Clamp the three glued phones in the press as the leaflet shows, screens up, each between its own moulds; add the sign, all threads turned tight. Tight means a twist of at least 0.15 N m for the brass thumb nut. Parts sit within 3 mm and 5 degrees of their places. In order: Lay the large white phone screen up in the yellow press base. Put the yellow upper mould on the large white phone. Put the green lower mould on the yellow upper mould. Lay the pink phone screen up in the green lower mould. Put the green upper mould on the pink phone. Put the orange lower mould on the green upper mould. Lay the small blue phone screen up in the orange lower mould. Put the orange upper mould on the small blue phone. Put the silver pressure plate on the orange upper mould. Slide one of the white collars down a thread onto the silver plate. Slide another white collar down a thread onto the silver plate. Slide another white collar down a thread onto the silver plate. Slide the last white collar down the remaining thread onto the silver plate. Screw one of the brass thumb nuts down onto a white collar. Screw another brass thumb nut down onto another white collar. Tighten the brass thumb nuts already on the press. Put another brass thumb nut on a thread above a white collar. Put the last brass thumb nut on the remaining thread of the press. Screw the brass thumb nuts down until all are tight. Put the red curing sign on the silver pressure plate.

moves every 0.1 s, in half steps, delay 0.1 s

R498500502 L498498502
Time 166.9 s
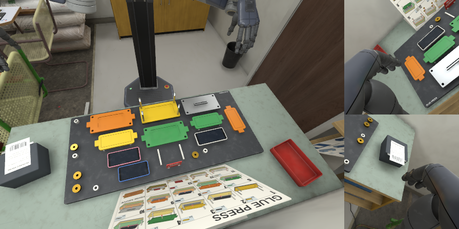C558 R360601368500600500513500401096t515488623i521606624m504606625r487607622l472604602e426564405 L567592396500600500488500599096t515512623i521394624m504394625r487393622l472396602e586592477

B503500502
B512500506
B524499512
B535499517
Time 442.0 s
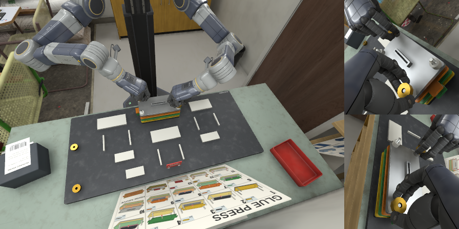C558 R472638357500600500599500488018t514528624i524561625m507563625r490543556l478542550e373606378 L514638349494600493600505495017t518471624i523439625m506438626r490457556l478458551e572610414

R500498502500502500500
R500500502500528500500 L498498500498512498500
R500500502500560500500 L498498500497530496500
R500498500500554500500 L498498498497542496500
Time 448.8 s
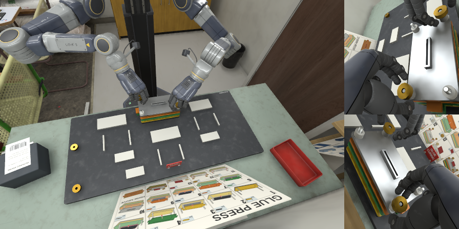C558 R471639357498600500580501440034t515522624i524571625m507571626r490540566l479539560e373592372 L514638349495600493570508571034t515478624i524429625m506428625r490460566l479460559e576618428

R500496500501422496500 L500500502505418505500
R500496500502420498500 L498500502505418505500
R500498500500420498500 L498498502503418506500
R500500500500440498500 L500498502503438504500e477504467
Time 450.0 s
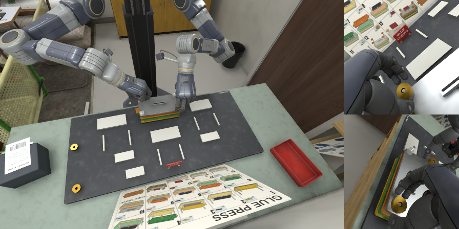C558 R471639357500600500599500516034t515522624i524571625m507571626r490540566l479539560e373594373 L514638349495600493495507600034t515478624i524429625m506428625r490460566l479460559e570624424

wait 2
Rt500505500i500495500m500494499 Lt500496500i500504500m500504500
hold
Ri500495500m500494500 Lt500496500i500504500m500504500
Rt500499500i500495500m500496500 Lt500497500i500504500m500504500
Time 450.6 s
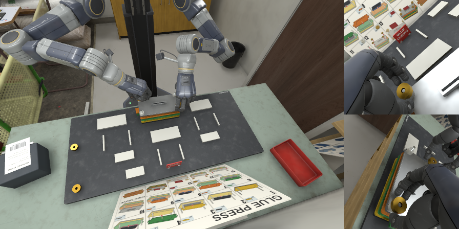C558 R472639357500600500599500516027t515526624i524568625m507567625r490540566l479539560e373594373 L514638349495600493495507600028t515475624i524432625m506431625r490460566l479460559e570624424

Ri500495500m500495500 Lt500497500i500504500m500504500
Ri500495500m500495500 Lt500502500i500504500m500504500
R500500500t500501500i500499500m500499500 L500498500t500502500i500504500m500504500
Rt501513497i499495498m499495497r500500498l500500499 Lt501492498i499502499m500502499
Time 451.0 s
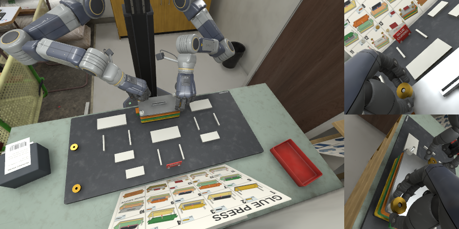C558 R472639357500600500599500516023t515524624i524563626m507563626r490540566l479539560e373594373 L514638349495600493495507600023t515474624i524436625m506435625r490460566l479460559e570624424

Rt502524493i498490496m499490495r500500497l500500497 Lt502480495i498507498m500507497r500500498l500500498
Rt503529490i497486495m499487494r500500497 Lt503471490i498512495m500511494r500500497
R500498502r500500497l501500497 L500498502t503471490i498513496m499512495r500500497l501500497
Rt504528490i498485495m499487494r500500497 Lt504472490i498514495m499513494r500500497
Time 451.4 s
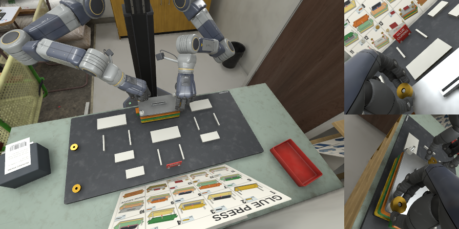C558 R472639356500600500599500516018t514528624i524562625m506561625r490540563l479539557e373594373 L514638349495600493495507600019t514472624i523437625m506437625r490460564l479460558e570623424

Rr500500497l501501498 Lr500500497l501500498
Rr500500497l500500498 Lr500500497l500500498
Lm500512495r500500497l500500498
Rr500501497l500500498
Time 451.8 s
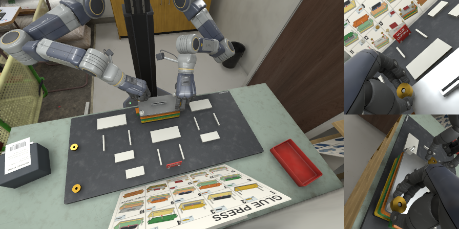C558 R472639356500600500599500516018t514528624i524562625m505561624r490540560l479540554e373594373 L514638349495600493495507600019t514471624i523437625m505438624r490460561l479460555e570623424

R500498502500508500500 L500498502500510500500r500499498l500499498
R500498502500534500500e489480506 L500498502497548496500
R501498504500552500500m500488495r499501499l500501499 L500500502495586495500
R501498504500538500500 L498500502495600493500t501472489r500499498l500499499
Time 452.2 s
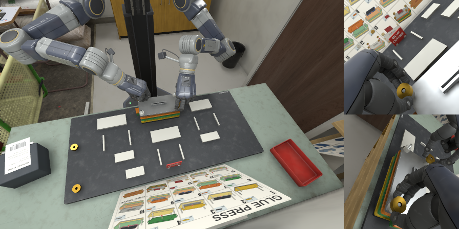C558 R472639356500600500600500504018t513528624i525561625m505561624r490541557l479540553e372592374 L514638349495600494511507599018t516471624i523437625m505438624r490460558l479459553e572623426

L498498502493600493500
Rt508529489m500487494r500501499l500501499 L498498502493600495500
L498498502493600495500t496474490i498515495r499498499l500499499
R500498502 L496498503495574497500
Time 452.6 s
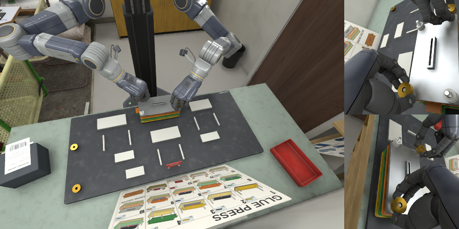C558 R472639357500600500599500488017t511528624i525561625m506561625r490542557l478541552e370590375 L515638349495600494576508564017t520470624i523437625m505439624r490459556l478459552e577617427

L495498505498534500500t493474490i498516494m501509496
hold
Rt509529489r500501500 Lt489474489
hold
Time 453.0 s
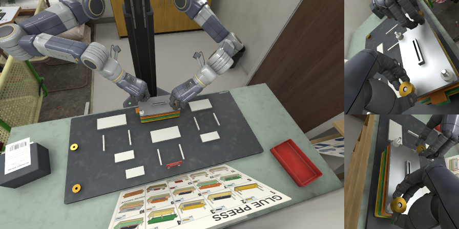C558 R472639356500600500599500488018t512528624i525561625m506561625r490542556l478542551e370590375 L515638348494600493593508536016t523470624i524437625m505440624r490457556l478458551e576615423

R500498502500512500500 L498498502497524496500t489474489i498513495m500510495
R500498502500530500500 L500498500495560495500e488468455
R500498502500540500500 L500498500495558497500
R500498502500542500500t510529489i496485494 L500498498498528498500t488474490i498512496m500511495
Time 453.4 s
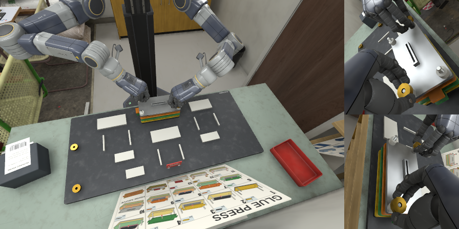C558 R472639356500600500597500478018t512528624i525561625m506561625r490543556l478542551e370589375 L514638349495600493599506516016t521470624i524438624m506438625r490457556l478458551e575612419

R501498504500532500500 Lt487475490i498510497m500513494
hold
Lt486475490i498509497m501514494
hold
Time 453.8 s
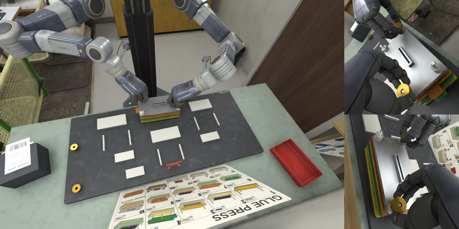C558 R472639356500600500590500457018t514528624i523561625m506561625r490543556l478542551e370588375 L514638349494600493600506504015t521469624i524440624m505437625r490457556l478458551e574610416

hold
R501500504500524500500e510524497 L500498500498506498500
R499500504500558502500e524538486 L500498498498512498500t489476489i499503499
R498498502500558500500 L500498500500516498500t493478490i500498501m498517492
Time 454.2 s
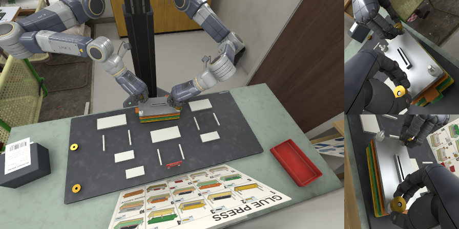C558 R472639356500600500587500451018t515528624i523562625m506561625r490543556l478542551e370590374 L514638349494600493600506502010t513467623i522447622m507435626r490457556l478458551e574610416

R500498502500530500500 L498498500500516498500
L498498498498512498500t494480491i499503499m499516493
L498498498498506498500
hold
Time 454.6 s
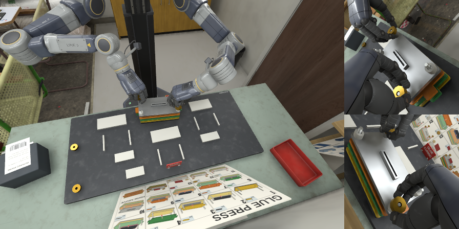C558 R472639356500600500571500430018t515528624i523562625m506561625r490543556l478542551e374593372 L515638349494600493600505492010t514466623i522447622m507435625r490457556l478458551e573609414

hold
R498498502500536500500 Lt495485495i500500499m499512495
R498498502500568500500 Lt498496499i501500500m500504499
R500498502498550500500 Lt500501500i500499500m500499500
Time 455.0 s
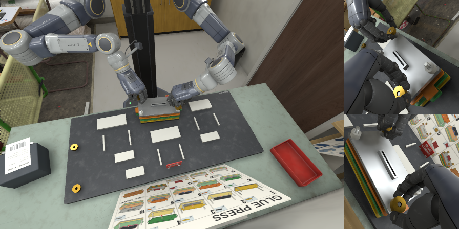C558 R472639356500600500563500422018t515528624i523562625m506561625r490543556l478542551e376594371 L515638349494600493599505491009t514467623i521449621m508436625r490457556l478458551e573609414

R500498502498518500500t507529489m499489495 Lt499502500i500497501m500498500
Lt498503500i500496501m500497500
Lt498504499i500493501m500496499
Lt499508500i501485503m499495500r500501502l500500503
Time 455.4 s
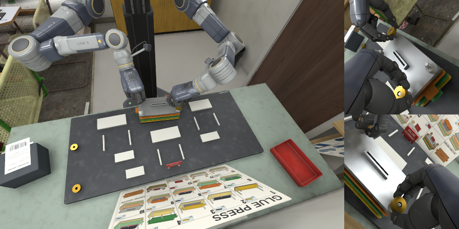C558 R472639357500600500545500411018t513528624i523562625m505561625r490543556l478542551e382596368 L514638349494600493599505491014t516470624i522447622m508433626r490457556l478458551e573609413

Lt499509501i501482503r500502506l500501504
Li501489502r500501505l501503506
R498496502 Lt500502501i501496501l500502503
Lt501499500r500502503l500500502
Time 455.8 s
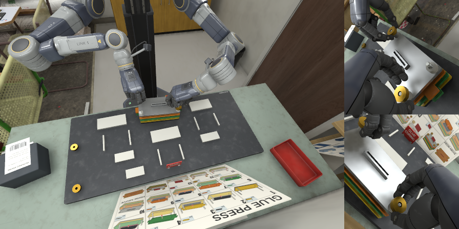C558 R472639356500600500545500411018t514528624i523562625m505561625r490543556l478542551e382596368 L514638349494600493599505491035t514479624i523429625m507428626r490459561l478459555e573609413

L500500502r500502503l500500502
Lr500501503
hold
R498496502500522500500 Lr500499502l501500501
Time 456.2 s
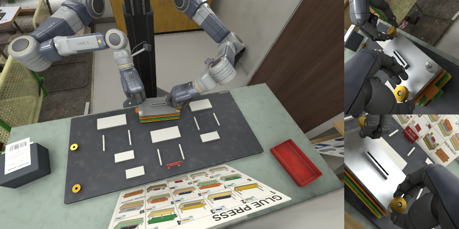C558 R472639357500600500545500411018t514528624i523562625m505561625r490543556l478542551e382596368 L514638348495600493599505491034t515478624i524429625m507428626r490461564l478460558e573609413

R498496502500556500500e560504469
R500496502500560500500 Ll501501501
R500496502500532500500
hold
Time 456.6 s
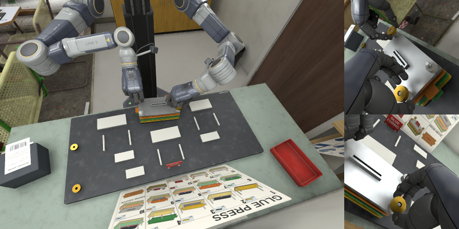C558 R472639357500600500517500401018t511529624i524562625m505561625r490543556l478542551e391597363 L514638348495600493599505491034t515478624i524429625m507428626r490460566l479460559e573609413

R498498502
hold
R498498502500506500500
R498498502500512500500
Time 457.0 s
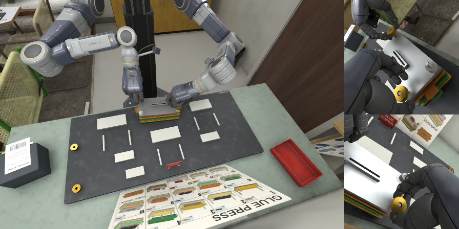C558 R472639357500600500514500401017t516529624i524561625m505562625r490543556l478542551e393597363 L515638349495600493599505491034t515478624i524429625m507428626r490460566l479461560e573609413

R498498502500516500500e519498493
R498498502500516500500e519488491
R496498501500512500500m501486494
hold
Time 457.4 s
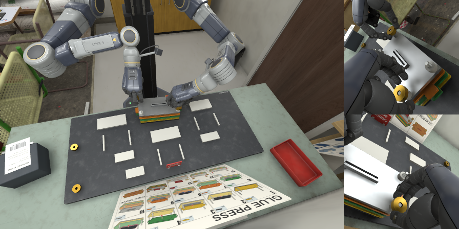C558 R472639357500600500504500400017t515529624i524561625m505562625r490543556l478542551e396597362 L515638349495600493599505491034t515478624i524429625m507428626r490460566l479461560e573609413

hold
hold
R498498502500502502500t504515496i498492497m500492497
Rt499500500i500499500m499500500 L498500502
R498500502500502500500t500499500i500501500m500501500
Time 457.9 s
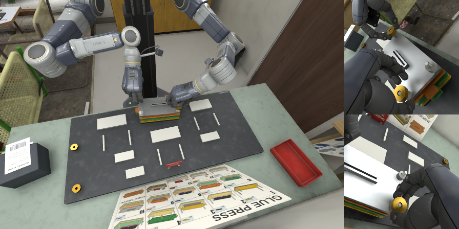C558 R472639357500600500501500400018t515529624i524561625m506563626r490543556l478542551e397597361 L515638349495600493599505491034t515478624i524429625m507428626r490460566l479461560e573609413

Rt501498500i500503500m500503500
R496500503t501497500i499504500m500504500
Rt501494500i500508500m500508500r500499502l500499501
Rt500495500i499508500m500506500r500498504l500500503
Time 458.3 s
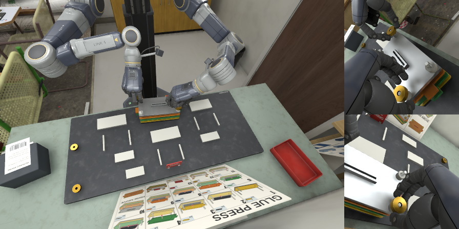C558 R472639357500600500500500400025t515526624i524565625m506566626r490543556l478542551e397597361 L514638349495600493599505491034t515478624i524429625m507428626r490460566l479461560e572609413

Rt500498500i500504500r500499503l500499503
Rr500499506l501498506
hold
Rr500499505l500500503
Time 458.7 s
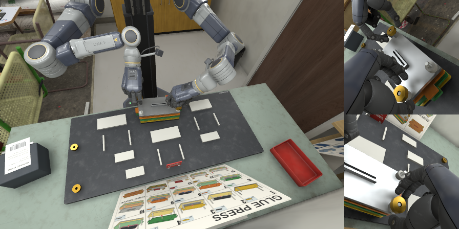C558 R472639357500600500500500400035t515522624i524572625m506572626r490541561l478540555e397597361 L514638349495600493599505491034t515478624i524429625m507428626r490460566l479461560e572609413

Rr500500502l500500502
Rr500500502
hold
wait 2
R500494502e499488496 L500494502
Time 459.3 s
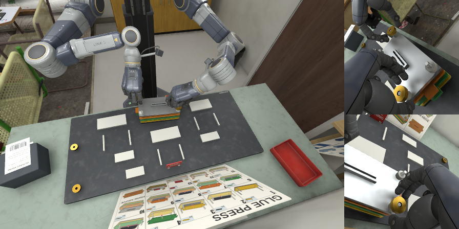C558 R472639357500600500500500400035t515522624i524571625m506572626r490540566l478539559e397597361 L514638349495600493599505491034t515478624i524429625m507428626r490460566l479461560e572609413

R500484502e501476494 L500484502
R500478502e501472494 L498478502
R498480502e497470494 L498480502
R498486502e497478496 L498486502
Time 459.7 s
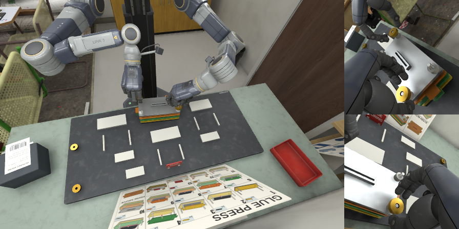C558 R472636357500600500500500400035t515522624i524571625m506572626r490540566l478539559e397592360 L515636349495600493599505491034t515478624i524429625m507428626r490460566l479461560e573607413

L498492502
hold
hold
R495484493500498500500i500501500e486476500 L505486507500494500500m500501500
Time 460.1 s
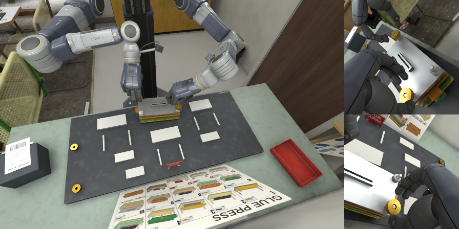C558 R472634357500600500501500400035t515522624i524571625m506572626r490540566l478539559e397590360 L514634349495600493599505491034t515478624i524429625m507428626r490460566l479461560e573607412

R487472478e474454504 L512472514502486500500t500496499i500503499m500503499r500500499
R471480450500496500500e444464516 L520472526502476500500t500498500i500501500m500502500r501500500
R455496425500494500500e429490530 L527478535502470500500t500496500i500502500m500502499r500500499
R447506412500492500500e426516537 L531482536504468499500t501493499i500503500m499504499r500500498l500500498
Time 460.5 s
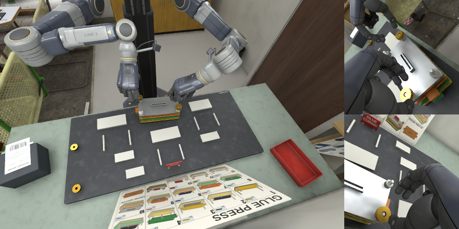C558 R469631350500600500502500400035t515522624i524572625m506572626r490540566l478539559e391583361 L517630351496600493600505502030t515476624i524431625m507430625r490460566l479461559e576606416

R447514408498492498500 L534486538504466499500t500501500i500499500m500499500r499500500l500500501
R447518407498492498500 L534490538504466499500i500499500r500500501l500500501
R447518407498492500500 L534488538504466499500i500498500
R447520408500492500500e471510522 L534490540504466499500e520502554
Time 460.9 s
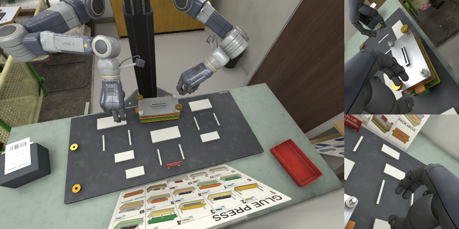C558 R457633330500600500509500400035t515522624i524572625m506572626r490540566l478539559e377586369 L525626359497600495596504527029t515474624i524431625m506431625r490460566l479461560e582609428

R447522410500494500500e480508517 L534490540504466499500e518502554
R447524408498494500500e489510510 L534492538504466499500e516502554
R449526408498492500500e497514505 L534494538504468499500e511504551
R449526408498492498500e504514499 L531496536504470497500
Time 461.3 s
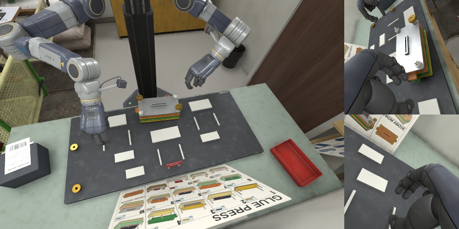C558 R446638309500600501514501401035t515522624i524572625m506572626r490540566l478539559e372588373 L532625368499600497586503552031t515476624i524430625m507430625r490460566l479461560e586610441

R449526410498492498500 L529498532504472499500
R449528410498492500500 L521502523502478500500
R451528412500492500500 L512506516502486500500
R454530416500494500500
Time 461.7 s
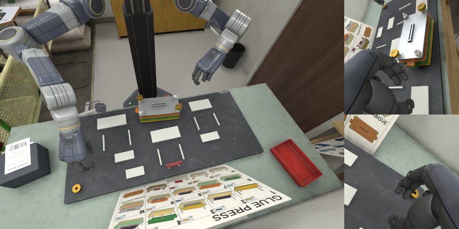C558 R434644288500600500520500402035t515522624i524572625m506572626r490540566l478539559e374591372 L538624375499600499573501568031t515476624i524430625m507430625r490460566l479461560e587612451

R457530423498494500500 L501500504500498500500
R468526444498494500500 L500500502
R481520464
R492510483
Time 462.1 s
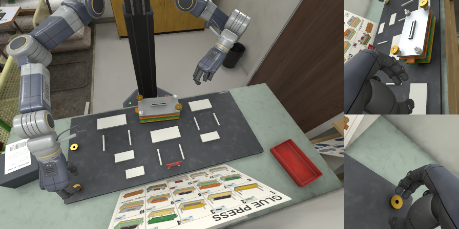C558 R425651272500600501525501403035t515522624i524572625m506572626r490540566l478539559e383595367 L539625375499600500571501571031t515476624i524430625m507430625r490460566l479461560e587613453

R500504498
hold
hold
R500498502
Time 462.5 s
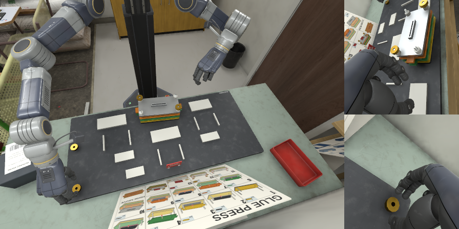C558 R424652269500600500525500403035t515522624i524572625m506572626r490540566l478539559e385596366 L539625375499600500571501571031t515476624i524430625m507430625r490460566l479461560e587613453

hold
hold
R502496502
hold
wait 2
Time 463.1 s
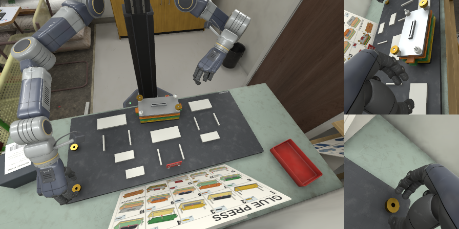C558 R424652269500600500525500403035t515522624i524572625m506572626r490540566l478539559e385596366 L539625375499600500571501571031t515476624i524430625m507430625r490460566l479461560e587613453

R500512502t500505500i500495500m500494499
R502524500e512506496
R504528497t500505500i500495500m500494500
R502524498t500504500i500494500m500495500
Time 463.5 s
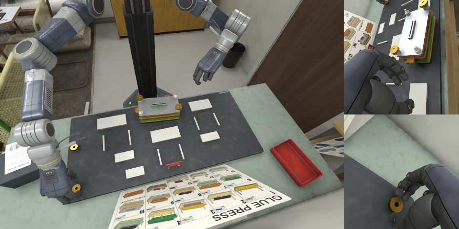C558 R424656269500600500525500403026t515526624i524568625m506567625r490540566l478539559e386597366 L539625375499600500571501571031t515476624i524430625m507430625r490460566l479461560e587613453

R500514502t500504500i500495500m501500500
Rt500499500i500494500
Rt501504499i499498499m500497499
Rt501512497i499495498m499492498r500500497l501500498
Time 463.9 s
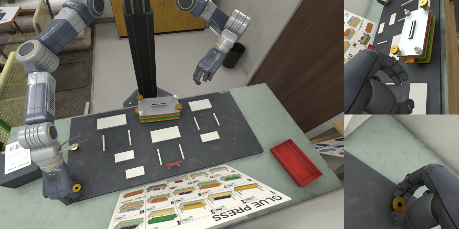C558 R425658268500600500525500403023t515527625i524564626m507566625r490540566l478539559e387598365 L539625375499600500571501571031t515476624i524430625m507430625r490460566l479461560e587613453

Rm499494498
Rt502513496i499494498m500495498r500500497l501501497
Rt502514496m500494498r500500497
Ri499493498r500500497l501500498
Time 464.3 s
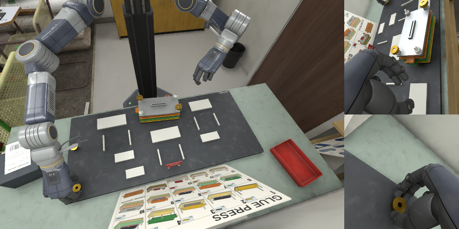C558 R425658268500600500525500403020t515529624i524564625m506564625r490540563l479540557e387598365 L539625375499600500571501571031t515476624i524430625m507430625r490460566l479461560e587613453

Rt501514496r500500497l500500498
Rr500500497l500500498
Rt501515496l500500498
Ri498492498r500501497l500501498
Rm500493498l500501498
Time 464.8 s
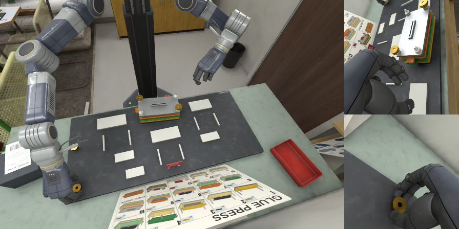C558 R425658268500600500525500403020t515529624i524564625m506564625r490540559l479540554e387598365 L539625375499600500571501571031t515476624i524430625m507430625r490460566l479461560e587613453

R500496502t501516495m500493497
R501482504500498500500i499491497r499501499l500501499
R507468509500496500500m500492497l500501499
R526460531500490500500t501517495r500501499
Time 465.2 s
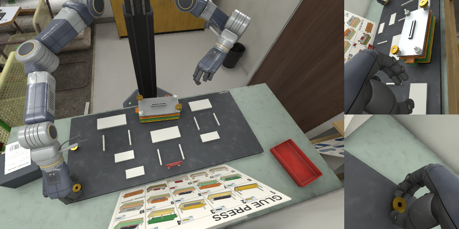C558 R425657268500600500526500403019t515529624i524564625m506563625r490541557l478541552e387598365 L539625375499600500571501571031t515476624i524430625m507430625r490460566l479461560e587613453

R548458552500482500500e471488512
R560462566500478500500r500501499e470486514
R567466573500476500500t501518494i498491497m500491496e475488512
R571470575500476500500e483492508
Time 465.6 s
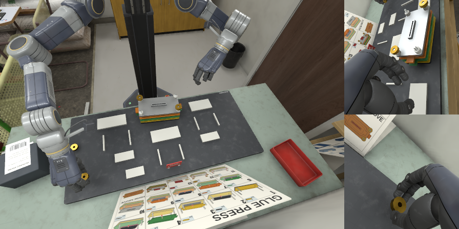C558 R434649278500600500537500407019t515529624i524564625m506564625r490542556l478542551e381595368 L539625375499600500571501571031t515476624i524430625m507430625r490460566l479461560e587613453

R571474577502476500500e489492506
R571474577502474498500e494496503
R571474577500474500500e498494500
R571476577500476500500e505494495
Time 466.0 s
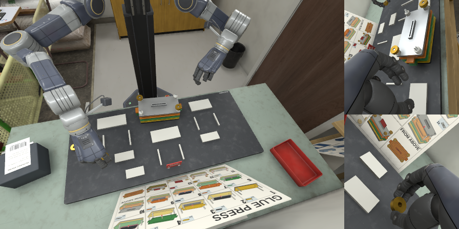C558 R450643295500600500554500416019t514529624i523564625m506563625r490543556l478542551e377593370 L539625375499600500571501571031t515476624i524430625m507430625r490460566l479461560e587613453

R571478577502476500500e509494493
R571478575502476500500e516492488
R571480575502476500500e520490485
R571480577500476500500e522492485
